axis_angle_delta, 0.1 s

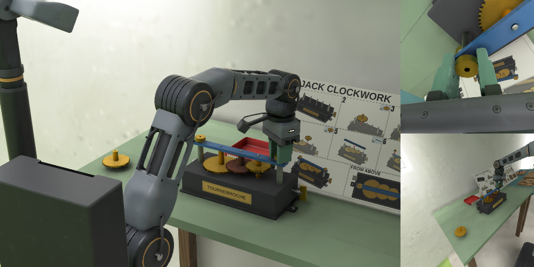R 535 -115 149, 0 0 -100, 58 81 0, 26. Base. Camera -885 -710 893, 79 46 -41, 49 -87 -3

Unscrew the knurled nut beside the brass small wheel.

position: 0.0 0.0 0.0; rotation: -0.05 -0.04 1.00 8.0; gripper: 3.8
base: 0.0 0.0 0.0
